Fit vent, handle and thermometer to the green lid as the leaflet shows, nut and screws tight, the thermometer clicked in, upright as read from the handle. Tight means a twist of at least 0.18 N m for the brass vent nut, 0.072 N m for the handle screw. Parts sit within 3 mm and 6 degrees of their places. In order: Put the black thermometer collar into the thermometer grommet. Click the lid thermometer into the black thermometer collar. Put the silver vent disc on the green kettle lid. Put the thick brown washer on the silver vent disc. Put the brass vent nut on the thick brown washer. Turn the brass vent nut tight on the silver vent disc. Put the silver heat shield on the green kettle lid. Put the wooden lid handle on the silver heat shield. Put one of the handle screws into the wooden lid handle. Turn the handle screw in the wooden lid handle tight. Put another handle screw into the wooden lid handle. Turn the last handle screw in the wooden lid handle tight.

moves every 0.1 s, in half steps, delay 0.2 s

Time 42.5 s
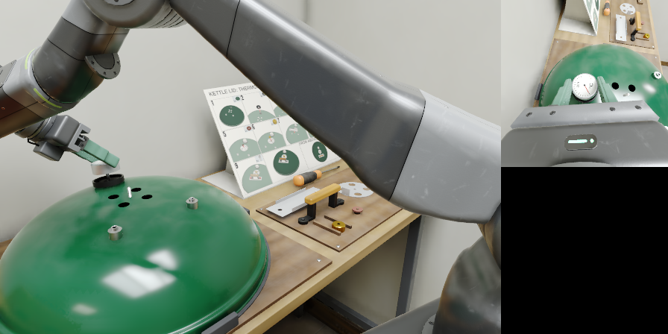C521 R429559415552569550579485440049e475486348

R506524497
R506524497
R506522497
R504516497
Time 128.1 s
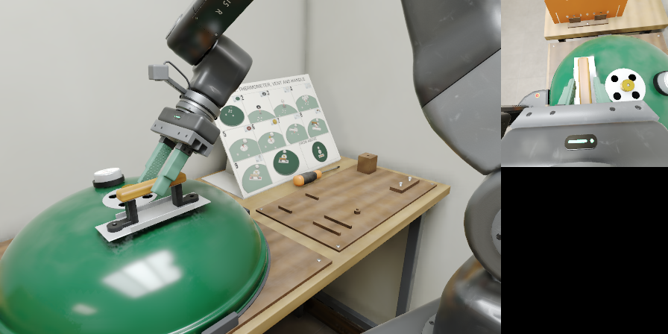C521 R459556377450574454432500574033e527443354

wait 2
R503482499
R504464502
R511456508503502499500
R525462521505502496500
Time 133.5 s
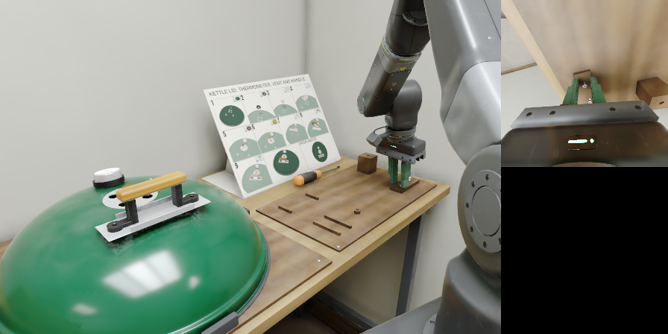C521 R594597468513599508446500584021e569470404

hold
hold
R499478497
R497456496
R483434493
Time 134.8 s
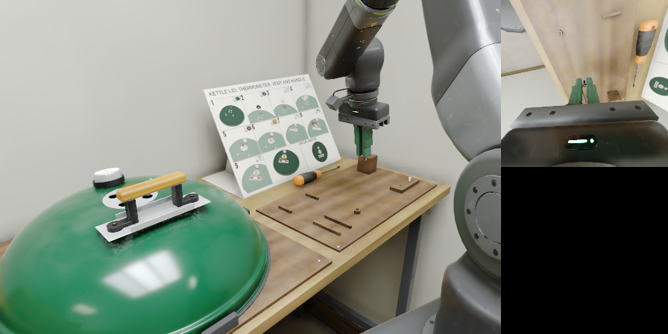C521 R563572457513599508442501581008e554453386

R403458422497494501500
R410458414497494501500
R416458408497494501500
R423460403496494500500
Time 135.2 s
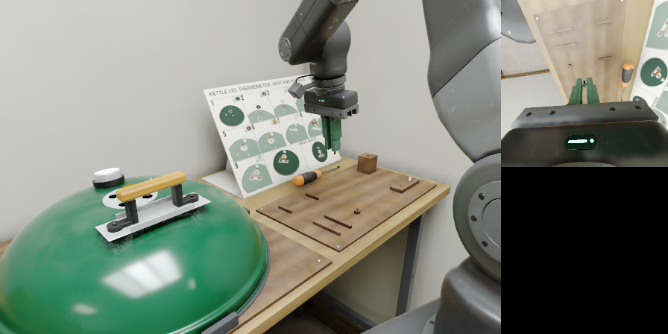C521 R541562441512599507438502578008e546444371

R424464402496494500500
R424466402498494499500
R421468402498494499500
R414470407
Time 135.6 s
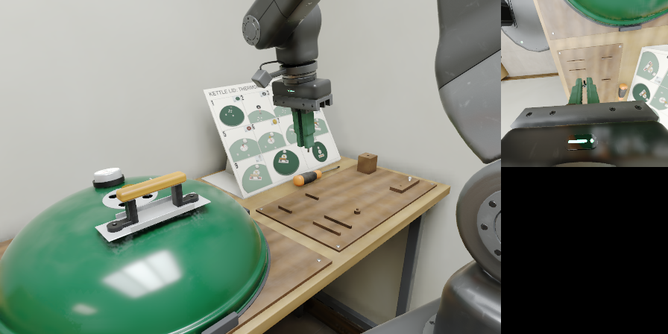C521 R524554420513599506434504575008e543437354

R407472415500498500500
R402474421
R397476426502498501500
R392480430
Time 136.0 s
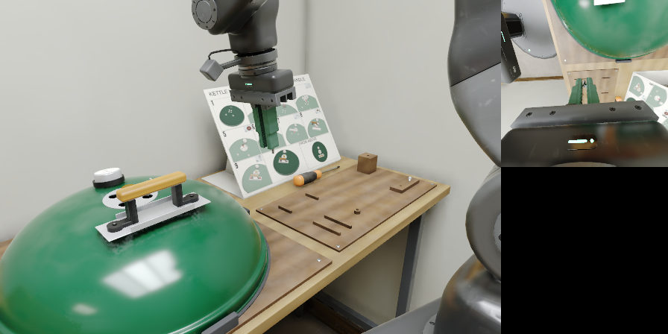C521 R504548401514599507432505573008e542434340

R391482432501500503500
R391484432
R394486426503502504500
R400490420
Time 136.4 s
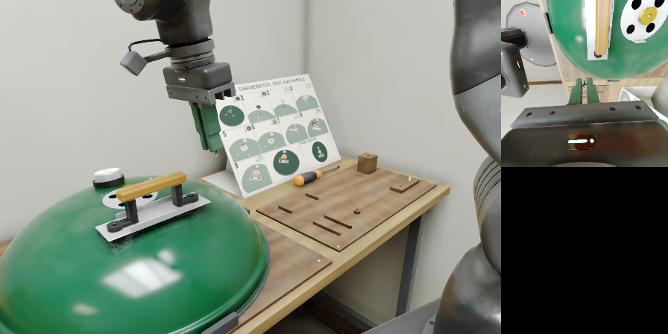C521 R480543385513599508432503573008e536435334

R406498417
R422518426501500503500
R441540441
R465558460501502503500
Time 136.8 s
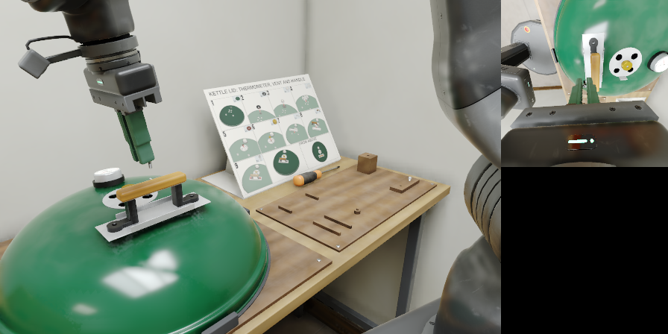C521 R459542367512599510432501573008e526438330

R481566476
R495558488
R502544496
R503522499
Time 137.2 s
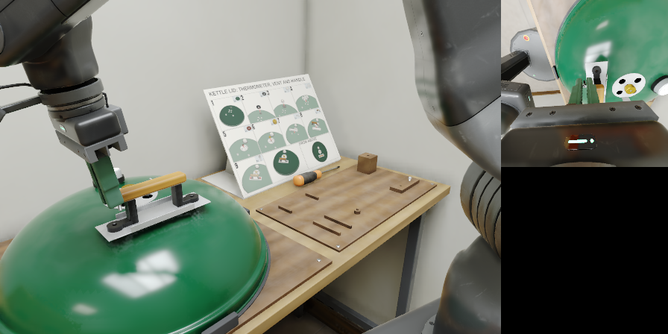C521 R452555359512599510433500574008e516442327

hold
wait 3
R504500502
R505500503
hold
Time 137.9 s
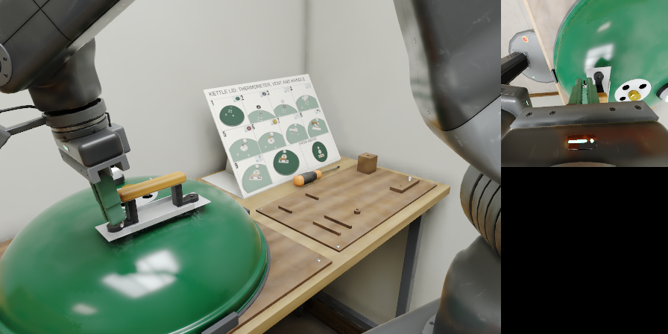C521 R452559359511599510433500574008e513444327

hold
hold
R493498510502500501500
R483500518503500504500
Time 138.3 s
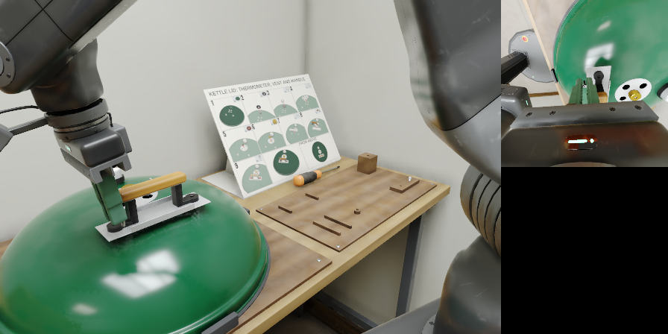C521 R452559360511599510433500574008e513444327

R478502524503500504500
R477502526503500504500
R484508516503500504500
R495512504
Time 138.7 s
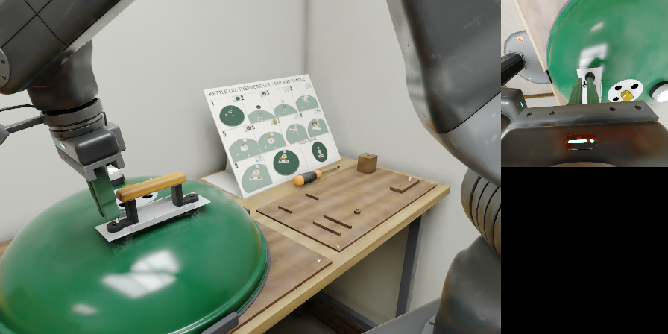C521 R448560364509599512433498574008e510445329

R503514499
R503512499
hold
hold
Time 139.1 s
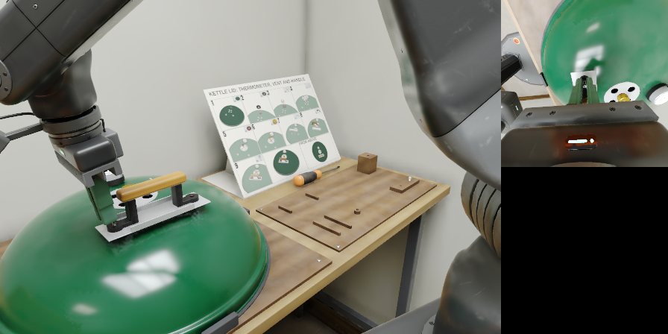C521 R446563365508599513433496574008e508447330

hold
R503504499
R503510499500506500500
R501506503497542496500
R500500504494580494500
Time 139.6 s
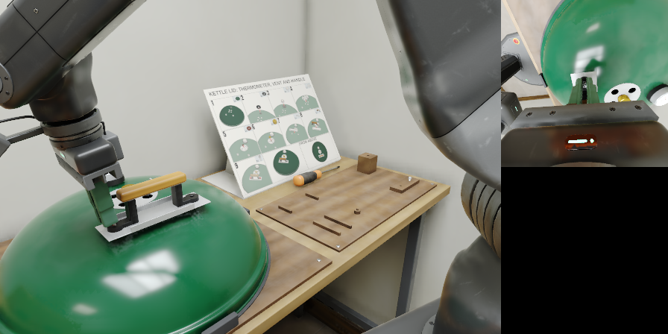C521 R446564365508599513433496574008e507447330

R502498505495594497500
R502498505498590499510
R503498504500556500506
R502498501500520500500
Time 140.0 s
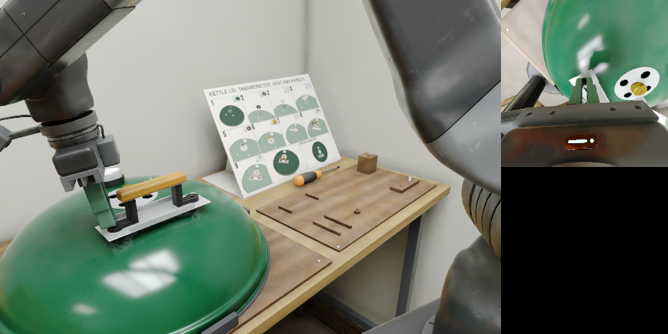C521 R446565366515599504477500597008e504450333

hold
R503498499500492500500
R504498497500454500500
R504498493500416500500
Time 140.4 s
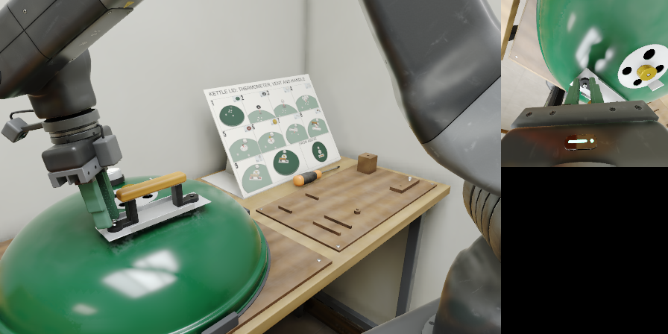C521 R446564366516599499502500600018e503451334

R504498493500400500500
R505500496500398500500
R506500497500398500500
R507498495499398502500
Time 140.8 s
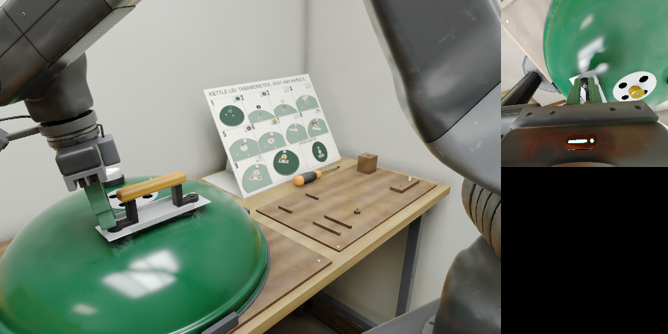C521 R446564365514599507451500587014e504449332

R509498496499398502500
R507498499500404500486
R504498500500442500500
R503498499500488500500
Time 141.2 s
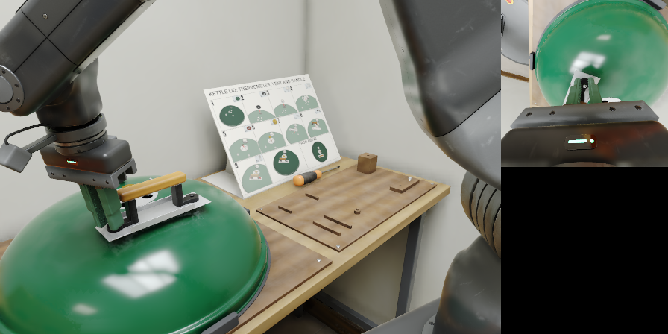C521 R447565365504599515404500527014e509446329

R500498500500540500500
R497498501500582500500
R496498503500600500500
R496498503500604500500
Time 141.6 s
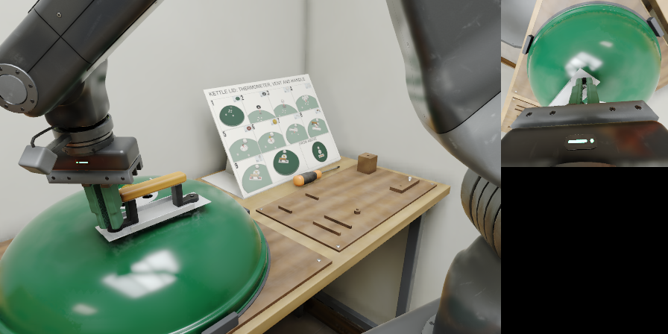C521 R448565365502599515401500515008e510445329

R497498505502602501500
R497498505502602501500
R499498506502602501500
R500498504502594501510
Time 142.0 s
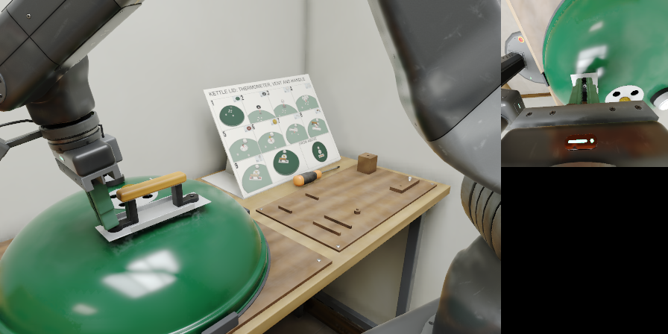C521 R446565365513599509440501580008e505449331

R501498503502558501506
R502498501502512501500
R502498496502458501500
R503498495500418500500
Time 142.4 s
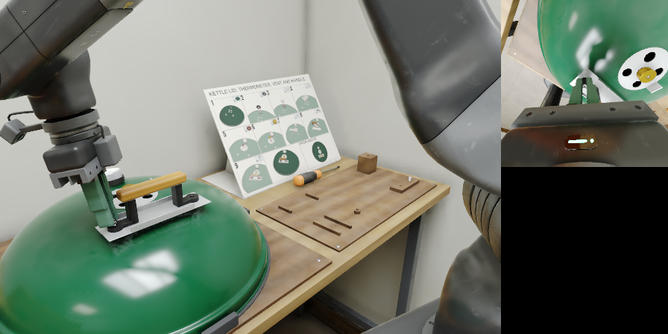C521 R446565366516599499501501600008e503451334

R506498494500400500500
R506498494499396502500
R507500495499398502500
R508498498500398500500
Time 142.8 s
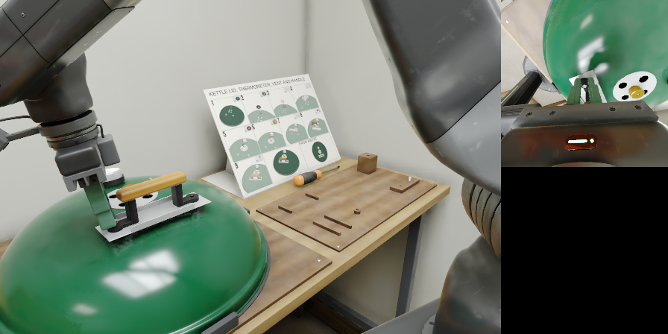C521 R446565365514599507451500587014e504449332

R508498498500398500500
R505498498500404500487
R505500498500442500500
R503500499500488500500
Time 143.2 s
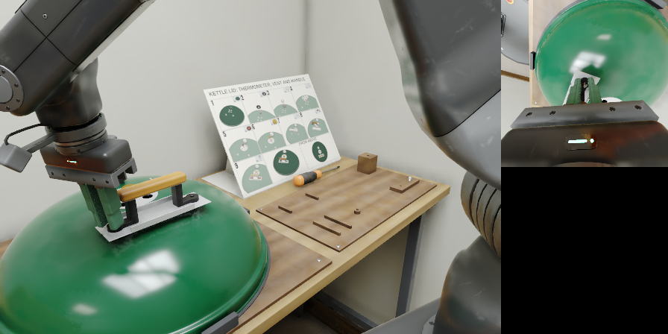C521 R447565365504599515404500527014e509446329

R499498502500540500500
R496498503500582500500
R496498503502602501500
R495498504502604501500
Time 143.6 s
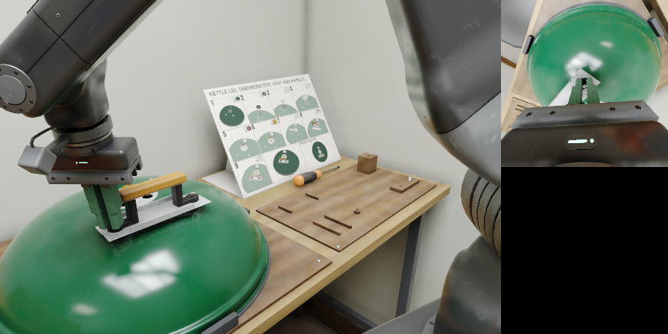C521 R448565364503599515401500515008e510446329

R497498505502604501500
R499498506502604501500
R499498506502602501500
R502498505502594501510
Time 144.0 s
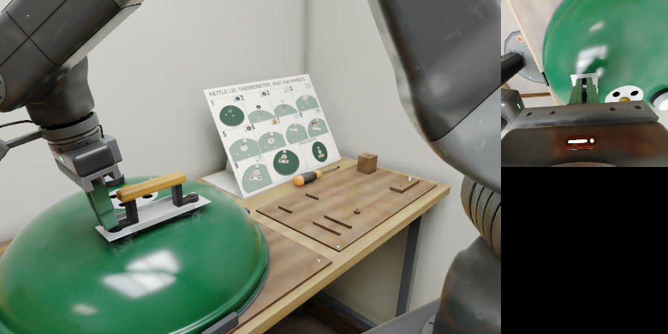C521 R446565365513599509440501580008e505449331

R503498504502558501507
R502498501502512501500
R504498497502458501500
R503498495500416500500
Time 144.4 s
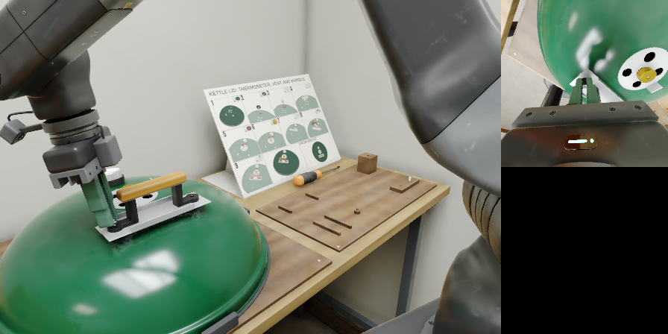C521 R446565366516599500501500600008e503451334

R504498493500400500500
R506498494500398500500
R507498495500398500500
R506498497499398502500
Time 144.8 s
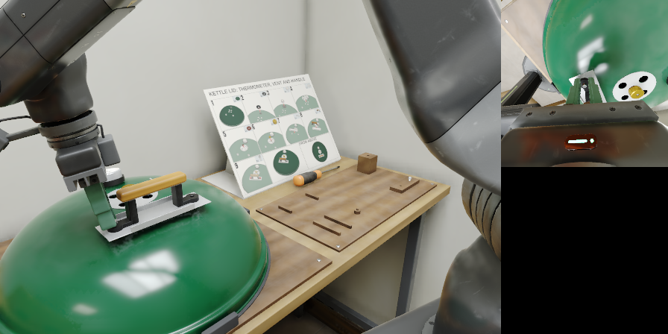C521 R446565365514599508451500587015e504449332

R508500498500398500500
R507498499500404500486
R505498498500440500500
R503500499500488500500
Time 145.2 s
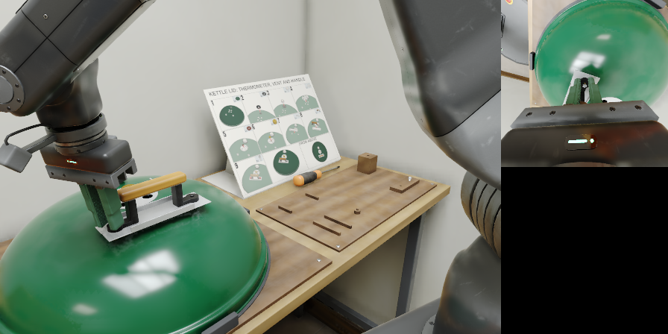C521 R447565365504599515404500527015e509446329

R500500500500542500500
R496498503500584500500
R496498503500600500500
R498498504500602500500
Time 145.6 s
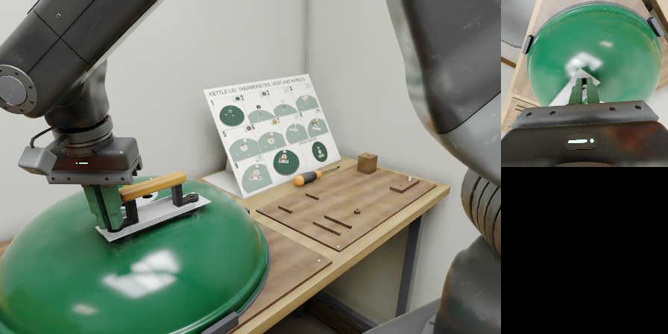C521 R448565364502599516401500515008e510446329

R497498505502602501500
R499498506502602501500
R499498506502602501500
R502498505502596501510
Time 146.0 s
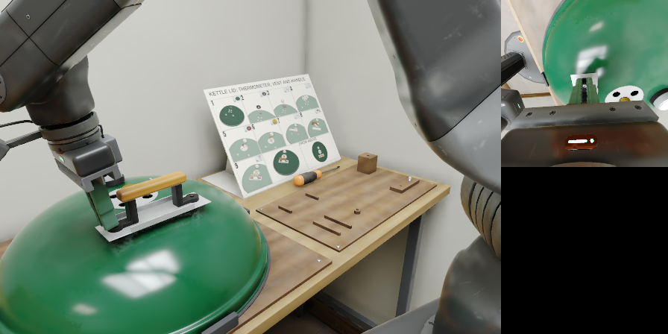C521 R446565365513599509440501580008e505449331

R503498504502558501507
R502498501502520501500
hold
hold
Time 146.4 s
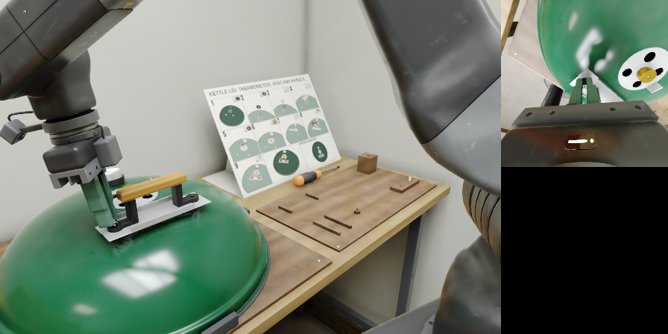C521 R446565366516599499501501600008e503451334

hold
hold
hold
R504498497500456500500
R503498495500412500500
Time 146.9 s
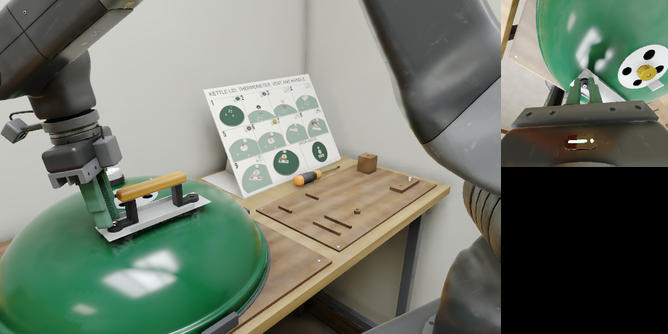C521 R446565366516599500502500600015e503451334

R504498493500398500500
R506498494500398500500
R507498495500398500500
R508498498500398500500
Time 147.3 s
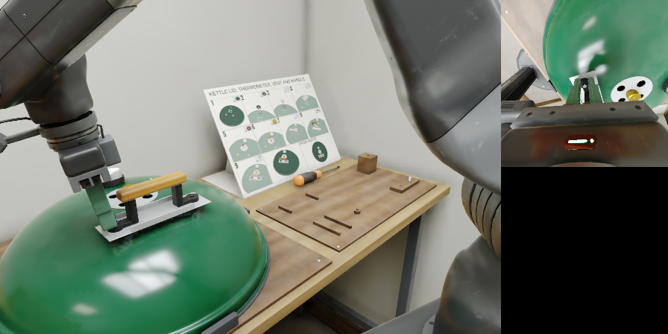C521 R446565365513599509443500582015e504449332

R508500498500398500500
R508500498500404500486
R505498498498440499500
R502498501498488499500
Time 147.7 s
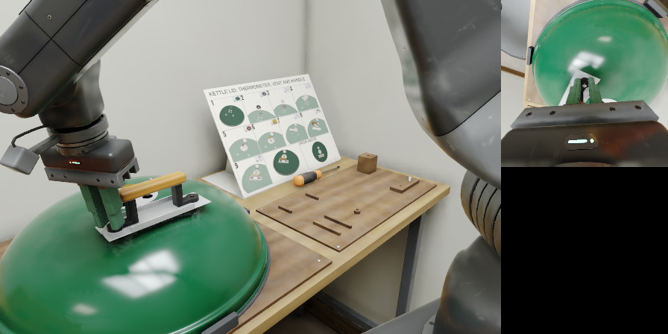C521 R448565365503599516402500518015e509446329

R499498502500542500500
R496498503502584501500
R495498504502602501500
R495498504502604501500
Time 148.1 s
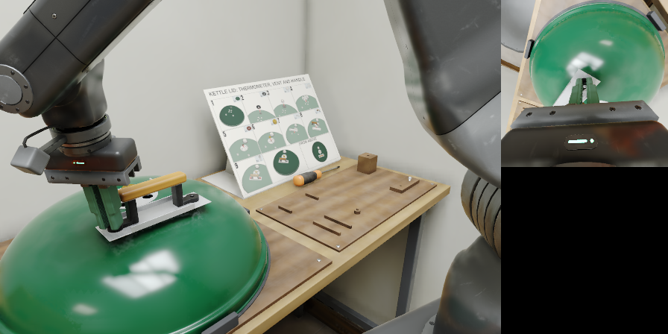C521 R447565364504599515403501523008e510446329

R497498505502604501500
R499498506502604501500
R499498506502604501500
R502498505502596501510
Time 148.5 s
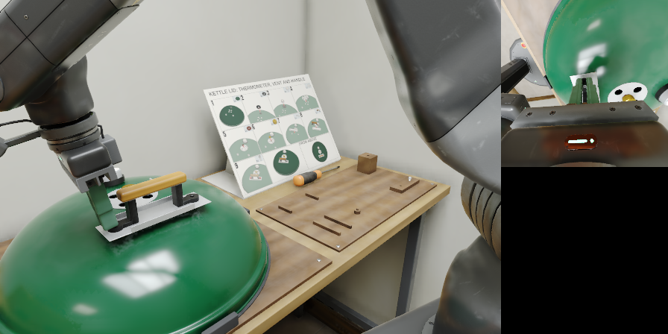C521 R446565365514599508448501585008e505449331

R503498504502560501507
R502498501502514501500
R504498497500460500500
R503498495500416500500
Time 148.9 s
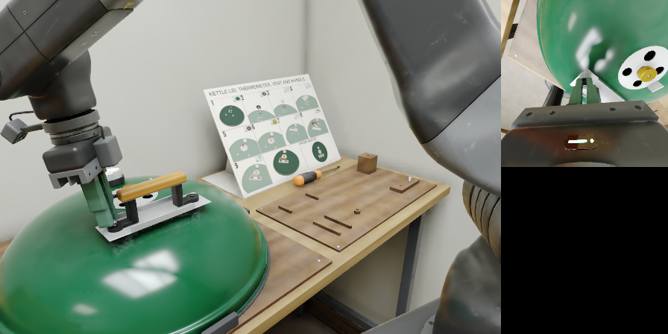C521 R446565366516599499501500600008e503451334

R504498493502400501500
R506498494502398501500
R506498497500398500500
R506498497500396500500
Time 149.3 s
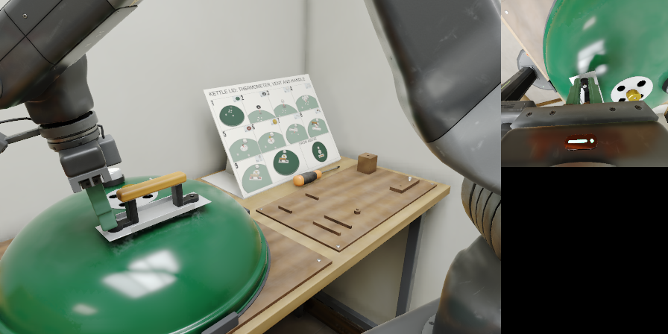C521 R446565365513599509443500582015e504449332

R508500498500396500500
R508498498500406500486
R505498498498442499500
R503500499500486500500
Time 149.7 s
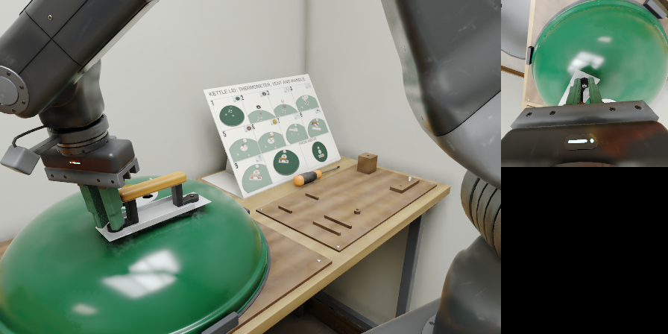C521 R448565365503599516402500518015e509446329

R499500502500542500500
R496498503500584500500
R496498503500600500500
R495498504502604501500
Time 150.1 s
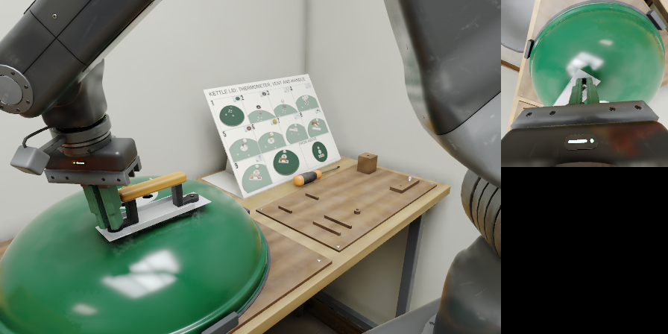C521 R447565365504599515403501524008e510446329

R497498505502604501500
R497498505502604501500
R499498506502604501500
R500498504502596501510
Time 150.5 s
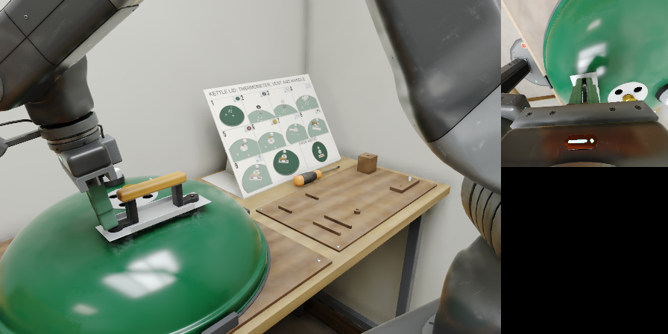C521 R446565365514599508448501586008e505449331

R501498503502558501506
R502498501502512501500
R502498496502458501500
R503498495500416500500
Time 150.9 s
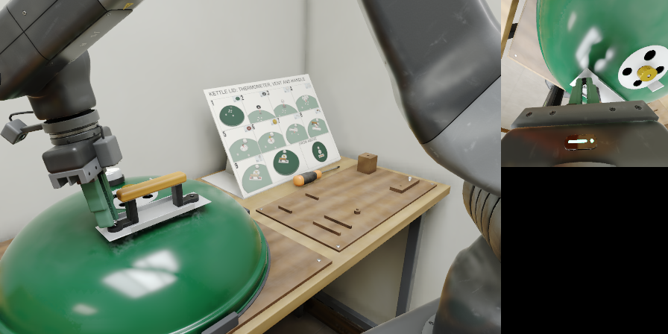C521 R446565366516599499501500600008e503451334

R506498494500400500500
R506500494499398502500
R507500495499398502500
R508498498500398500500
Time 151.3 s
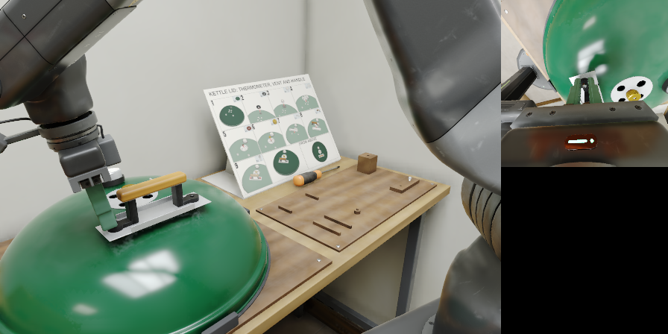C521 R446565365513599509443500582014e504449332

R508498498500398500500
R505498498500404500487
R505498498500440500500
R503498499500486500500
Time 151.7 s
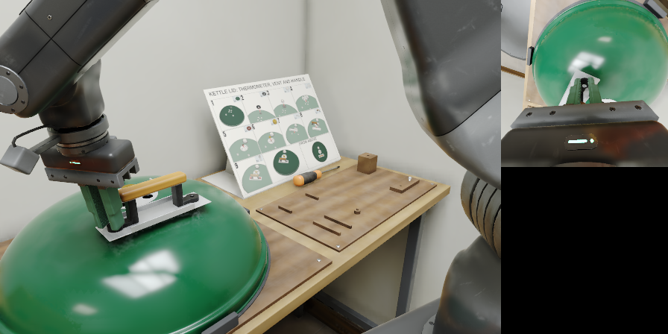C521 R448565365503599515402500519014e509446329

R499498502500542500500
R496500503500584500500
R496500503500600500500
R495500504500604500500
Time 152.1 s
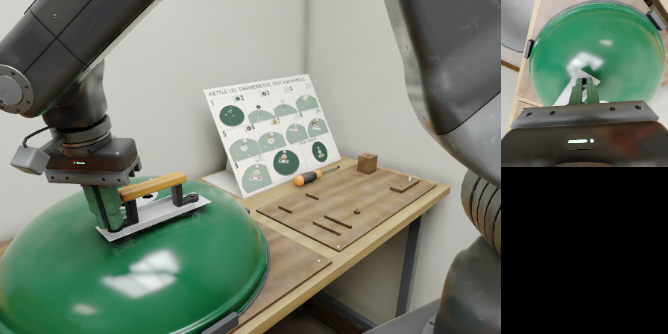C521 R447565365504599515403500524008e510446329

R497500505502604501500
R497500505502604501500
R499500506502604501500
R502500505502596501510
